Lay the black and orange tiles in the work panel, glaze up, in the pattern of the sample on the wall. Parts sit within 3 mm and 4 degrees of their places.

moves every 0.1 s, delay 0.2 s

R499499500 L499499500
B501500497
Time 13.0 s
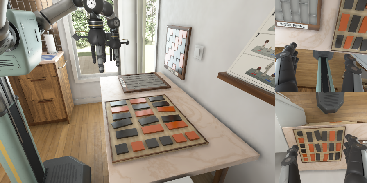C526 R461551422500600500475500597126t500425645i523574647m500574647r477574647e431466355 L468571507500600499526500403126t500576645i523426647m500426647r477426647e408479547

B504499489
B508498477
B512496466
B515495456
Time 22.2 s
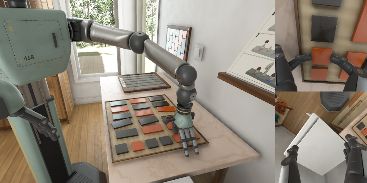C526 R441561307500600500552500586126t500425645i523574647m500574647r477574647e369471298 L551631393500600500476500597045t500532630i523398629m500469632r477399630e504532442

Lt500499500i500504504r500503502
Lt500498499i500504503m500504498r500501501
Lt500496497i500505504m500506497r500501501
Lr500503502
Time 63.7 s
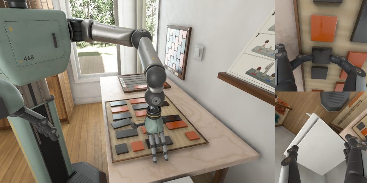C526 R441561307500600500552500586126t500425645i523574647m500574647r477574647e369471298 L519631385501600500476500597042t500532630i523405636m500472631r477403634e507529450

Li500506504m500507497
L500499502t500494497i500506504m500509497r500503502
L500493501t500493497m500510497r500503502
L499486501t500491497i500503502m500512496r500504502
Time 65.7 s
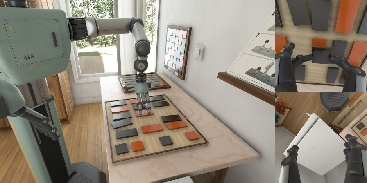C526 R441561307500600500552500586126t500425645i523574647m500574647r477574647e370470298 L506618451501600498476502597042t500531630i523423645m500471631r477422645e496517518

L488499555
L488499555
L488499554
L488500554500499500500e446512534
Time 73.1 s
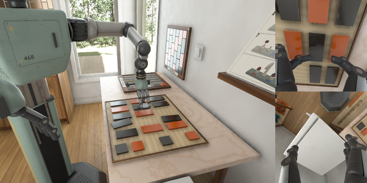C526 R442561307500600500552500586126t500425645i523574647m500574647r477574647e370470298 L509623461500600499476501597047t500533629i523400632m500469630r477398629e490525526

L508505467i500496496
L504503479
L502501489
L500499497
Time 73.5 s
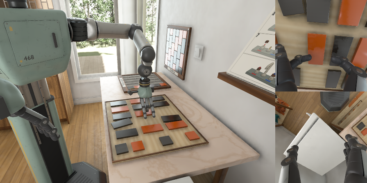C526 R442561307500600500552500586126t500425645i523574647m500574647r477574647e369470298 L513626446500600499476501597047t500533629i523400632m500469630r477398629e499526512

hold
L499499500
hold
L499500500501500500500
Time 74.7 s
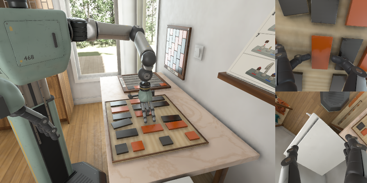C526 R442561307500600500552500586126t500425645i523574647m500574647r477574647e370470298 L513631444500600501477499597052t500535632i523400632m500465634r477398629e501529508

hold
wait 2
Lt500496497i500497497m500503496
Lt500494497m500507496
Lt500495498m500510497
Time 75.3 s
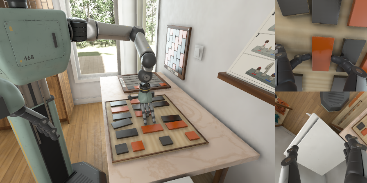C526 R441561307500600500552500586126t500425645i523574647m500574647r477574647e370470298 L512631444500600501477499597052t500535631i523400632m500466634r477398629e501529508

Lt500502501i500497497m500499500
Lt500499501i500498498m500504499r500502502
Li500499499r500505504
Lt500497500i500501500r500506505
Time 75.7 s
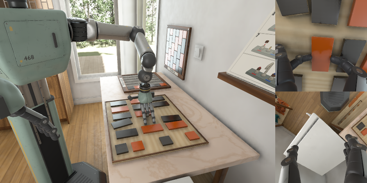C526 R442561307500600500552500586126t500425645i523574647m500574647r477574647e370470298 L512631444500600501477499597047t500533630i523401632m500469631r477398629e501529508

Lt500496498m500505498r500505504
Lt500496497r500504503
Li500498498
L499496501r500503502
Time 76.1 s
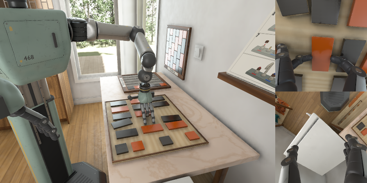C526 R442561307500600500552500586126t500425645i523574647m500574647r477574647e370470298 L512631444500600501477499597044t500532630i523405636m500471631r477404634e501529508

L499490501t500495499m500506499
L500482501
L501474503t500495499i500497497m500507498r500502501
L503473512t500495498i500497498m500509497r500503502
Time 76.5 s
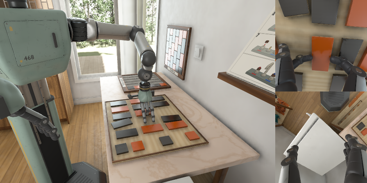C526 R442561307500600500552500586126t500425645i523574647m500574647r477574647e370470298 L512628444500600500477499597042t500531629i523407637m500471631r477406636e500528509

L506478526
L509486537t500493498i500498498m500511496r500504503
L512493547
L514498550i500501501m500513495r500504503
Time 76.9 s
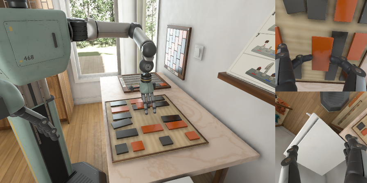C526 R441561307500600500552500586126t500425645i523574647m500574647r477574647e369470298 L515619454500600500477500597042t500531629i523405636m500471631r477409638e495524519

L514499550t500492497i500505503m500514495r500504502
L514499551500499499500t500491497i500506504r500504502
L514499549499499499500t500490496i500504503m500515494r500504502
L513499549i500505503m500516493r500504502
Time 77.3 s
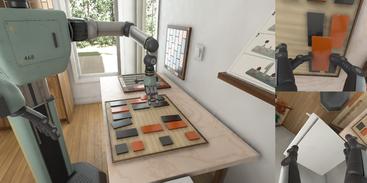C526 R442561307500600500552500586126t500425645i523574647m500574647r477574647e370470298 L522618476500600500476500597042t500531630i523410639m500471631r477414641e484523533

L513499550
L513499550t500489496i500503501m500518493r500504502
L514499551i500503502r500504502
L514499551i500505502r500504502
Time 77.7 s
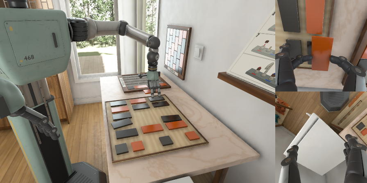C526 R442561307500600500552500586126t500425645i523574647m500574647r477574647e370470298 L528618497500600499476501597042t500531630i523414642m500471631r477418643e475522541

L513499550500500499500
L513498549
L513498549i500504502
L514499550500500500500
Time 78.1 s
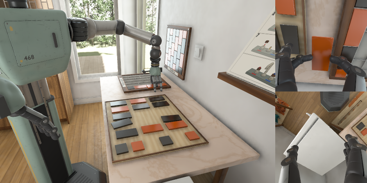C526 R442561307500600500552500586126t500425645i523574647m500574647r477574647e370470298 L534618520501600498476502597042t500531630i523419644m500471631r477421645e470521544

L514501549499500500500
L513503547
L512504547
L510505541500499499500
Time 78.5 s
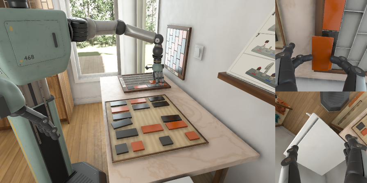C526 R442561307500600500552500586126t500425645i523574647m500574647r477574647e370470298 L541619541500600497476503597042t500531630i523422645m500471631r477421645e472522543

L508505531
L505504520
L502502511
L500501504e506499495
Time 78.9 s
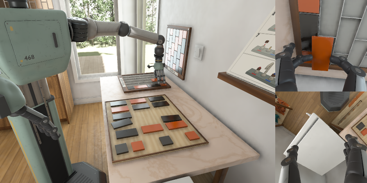C526 R442561307500600500552500586126t500425645i523574647m500574647r477574647e370470298 L545622556501600497475503597042t500531630i523422645m500471631r477422645e478524539

Re502501500 Le504498497
hold
hold
hold
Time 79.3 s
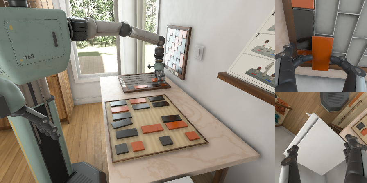C526 R441561307500600500552500586126t500425645i523574647m500574647r477574647e370471298 L545623557501600497475503597042t500531630i523422645m500471631r477422645e479524538

L498498500500500500500t500488495i500490495r500490495
hold
Li500491495r500491495
Li500491494r500491494
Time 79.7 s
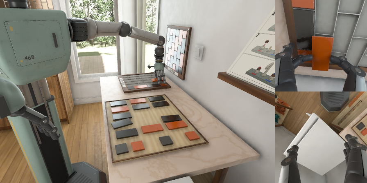C526 R442561307500600500552500586126t500425645i523574647m500574647r477574647e370471298 L545623557501600497475503597042t500531630i523416642m500471631r477415642e478524538

Li500491494r500491494
Li500491494r500491494
Li500491494r500491493
Li500492494r500492494
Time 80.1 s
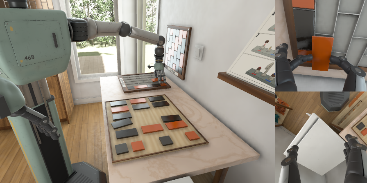C526 R442561307500600500552500586126t500425645i523574647m500574647r477574647e370471298 L545623557501600497475503597042t500531630i523406636m500471631r477405635e478524538

hold
hold
L498505500
L498511500500501501500
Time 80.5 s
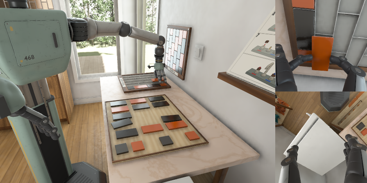C526 R442561307500600500552500586126t500425645i523574647m500574647r477574647e370471298 L545623557501600497475503597042t500531630i523398630m500471631r477397629e478524538

L498512500
L499509500
L498506500
L498504499
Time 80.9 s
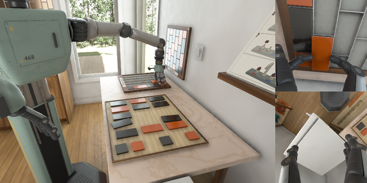C526 R442561307500600500552500586126t500425645i523574647m500574647r477574647e370471298 L545628557500600497476503597042t500531630i523398630m500471631r477397629e481525536

L499503499
hold
L499501500i500497497m500515494r500499499
L499501500501500500500
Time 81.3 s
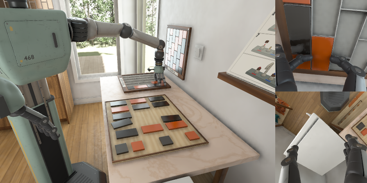C526 R441561307500600500552500586126t500425645i523574647m500574647r477574647e370471298 L545629557500600497476503597042t500531630i523398630m500471631r477397629e481526535

hold
Li500497497m500515495
Lt500491496i500498498m500512496
Lt500497499i500499499m500504499
Lt500501500i500500501m500500501
Lm500499500
Lt500502500
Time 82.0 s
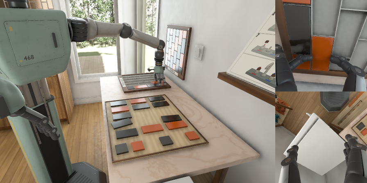C526 R442561307500600500552500586126t500425645i523574647m500574647r477574647e370471298 L545629557500600497476503597042t500531630i523398629m500471631r477396628e481526535

Li500500501m500498500
Lt500503501i500502502m500496501
Li500502502
Lt500504501i500499500m500495502
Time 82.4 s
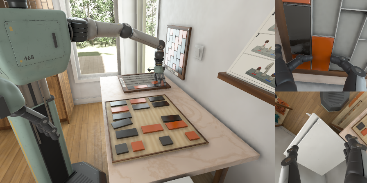C526 R442561307500600500552500586126t500425645i523574647m500574647r477574647e370471298 L545629557500600497476502597043t500532629i523398629m500471630r477396628e481526535

Li500497497
L499499499t500504501m500495502
L499494499i500499499
L499487498i500499499m500495502
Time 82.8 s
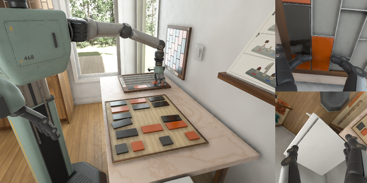C526 R442561307500600500552500586126t500425645i523574647m500574647r477574647e370471298 L545629557500600498476502597046t500534629i523399630m500470630r477396628e481526535

L498480493t500500499i500500501m500499500
L497477485t500498499i500499500m500502499r500501501
L496482471m500503499
L496490458t500498499
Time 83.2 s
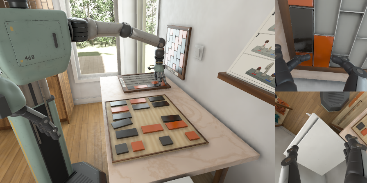C526 R442561307500600500552500586126t500425645i523574647m500574647r477574647e370471298 L545624555500600498476502597053t500536630i523397629m500466632r477396628e478523538

L496496451
L496498448501500500500
L495499447t500499500
L495499447
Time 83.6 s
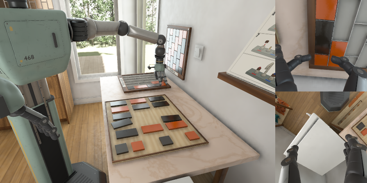C526 R442561307500600500552500586126t500425645i523574647m500574647r477574647e370471298 L544620537500600498476502597048t500534629i523398629m500468631r477397629e475522540

L495499448
L495499447500500500500
L495501446
L495504448e520499483
